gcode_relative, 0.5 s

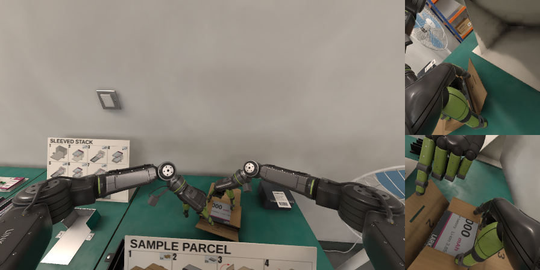R 489 -69 44, -25 11 -96, 30 95 3, 64, tips 17 -8 123, 15 98 126, 6 44 75, -10 40 66, -22 39 60. L 401 25 79, -11 -14 -98, 34 92 -17, 62, tips 13 4 124, 15 -104 124, 6 -43 74, -10 -40 66, -21 -39 60. Base. Camera 113 2 619, 86 2 -51, 2 -100 0

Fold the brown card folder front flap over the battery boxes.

T1 G91 G1 X-0.3 Y0.3 Z0.2 A0.0 B0.0 C0.0 S49.4
T2 G91 G1 X-32.9 Y44.8 Z-15.8 A11.9 B-1.6 C4.0 S70.3
T2 M100 (thumb) 2.6 0.1 0.6
T2 M100 (index) -0.2 -1.0 -0.2
